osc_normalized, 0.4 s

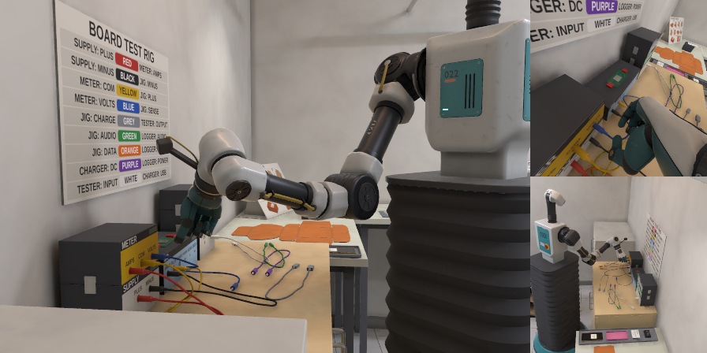R 532 -327 995, 38 -15 -91, -55 -83 -9, 6, tips 17 32 106, 18 63 108, 7 44 74, -10 40 66, -22 39 59. Base. Camera 929 462 1198, -61 -79 -8, -79 62 -1

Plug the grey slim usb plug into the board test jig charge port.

[-0.092, 0.066, 0.023, -0.081, -0.008, 0.632, 0.86, 0.000, 0.000, 0.000, 0.000, 0.000, 0.000, 0.000, 0.000, 0.000, 0.000, 0.000, 0.000, 0.000, 0.000, 0.000, 0.000, 0.000, 0.000]
